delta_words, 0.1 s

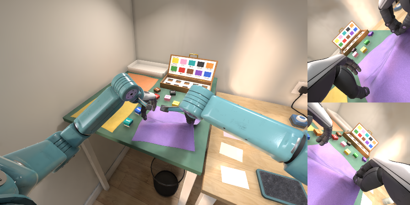R 142 394 392, 4 100 8, 40 -9 91, 0, tips 17 48 120, 22 53 125, 5 52 124. L -21 415 469, 3 100 4, -47 5 -88, 51, tips 15 -13 124, 21 -80 125, 4 -80 125. Base. Head 32 37. Camera 465, 0 61 80, 100 0 0

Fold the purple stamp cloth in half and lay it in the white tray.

R right 0t502518490i497480490m500493496 L right 1 down 17 near 5 tipnear 1 tipleft 1 open 1t500500500i500500500m500500500
